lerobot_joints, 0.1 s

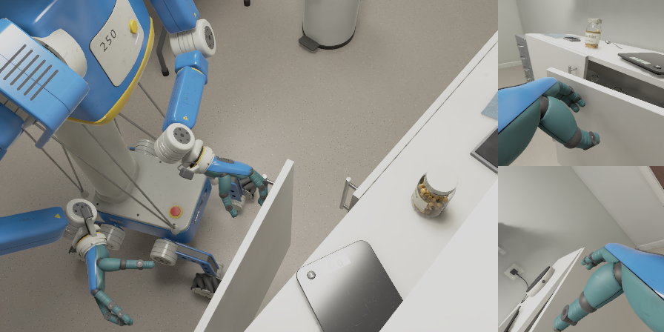R joints -38 65 -40 124 -72 -89 -142, 276 -431 877, 100 -4 -5, -4 -100 -2, 96, tips 15 -12 123, 21 106 124, 4 106 125. L joints 18 1 -70 98 -36 -84 131, 428 -167 817, 45 -55 -70, -78 -63 0, 54, tips 15 -12 125, 21 -81 126, 4 -81 125. Torso joints 631. Base. Camera 628 -607 1927, -18 43 -88, 96 29 -6
{"right_j1.pos": -38.4, "right_j2.pos": 65.2, "right_j3.pos": -39.6, "right_j4.pos": 124.1, "right_j5.pos": -72.4, "right_j6.pos": -88.7, "right_j7.pos": -142.4, "right_grip.pos": 100, "right_thumb_x.pos": 15.0, "right_thumb_y.pos": -12.0, "right_thumb_z.pos": 123.1, "right_index_x.pos": 21.2, "right_index_y.pos": 105.6, "right_index_z.pos": 124.3, "right_middle_x.pos": 4.0, "right_middle_y.pos": 106.3, "right_middle_z.pos": 125.3, "left_j1.pos": 18.3, "left_j2.pos": 1.0, "left_j3.pos": -70.4, "left_j4.pos": 97.6, "left_j5.pos": -36.1, "left_j6.pos": -83.6, "left_j7.pos": 131.2, "left_grip.pos": 56, "left_thumb_x.pos": 15.2, "left_thumb_y.pos": -12.3, "left_thumb_z.pos": 124.7, "left_index_x.pos": 21.4, "left_index_y.pos": -81.3, "left_index_z.pos": 125.7, "left_middle_x.pos": 3.8, "left_middle_y.pos": -81.0, "left_middle_z.pos": 125.0, "t1.pos": 630.5, "forward.pos": 0.0, "left.pos": 0.0, "turn_left.pos": 0.0}

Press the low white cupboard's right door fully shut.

{"right_j1.pos": -38.3, "right_j2.pos": 65.1, "right_j3.pos": -39.6, "right_j4.pos": 124.0, "right_j5.pos": -72.3, "right_j6.pos": -88.6, "right_j7.pos": -142.4, "right_grip.pos": 100, "right_thumb_x.pos": 15.0, "right_thumb_y.pos": -12.0, "right_thumb_z.pos": 123.1, "right_index_x.pos": 21.2, "right_index_y.pos": 105.6, "right_index_z.pos": 124.3, "right_middle_x.pos": 4.0, "right_middle_y.pos": 106.3, "right_middle_z.pos": 125.3, "left_j1.pos": 20.9, "left_j2.pos": 0.1, "left_j3.pos": -68.1, "left_j4.pos": 94.4, "left_j5.pos": -33.9, "left_j6.pos": -81.6, "left_j7.pos": 131.1, "left_grip.pos": 56, "left_thumb_x.pos": 15.4, "left_thumb_y.pos": -13.0, "left_thumb_z.pos": 124.5, "left_index_x.pos": 21.4, "left_index_y.pos": -81.1, "left_index_z.pos": 125.7, "left_middle_x.pos": 3.8, "left_middle_y.pos": -81.0, "left_middle_z.pos": 125.0, "t1.pos": 630.8, "forward.pos": 0.0, "left.pos": 0.1, "turn_left.pos": 0.0}
